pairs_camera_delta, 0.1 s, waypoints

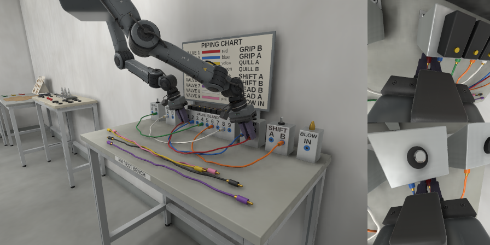R 266 53 873, 40 89 21, 66 -12 -74, 14. L 4 -12 1132, 38 90 22, 66 -10 -74, 14. Base. Camera 344, -3 -96 -26

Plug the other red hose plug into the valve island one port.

R: position x=+4 y=-4 z=+6 rotation rx=+0.6 ry=-0.2 rz=-0.7 grip=-14 | L: position x=+6 y=-2 z=+6 rotation rx=-0.1 ry=-0.3 rz=-0.3 grip=-14 | base forward=+0 left=+0 turn_left=+0.0
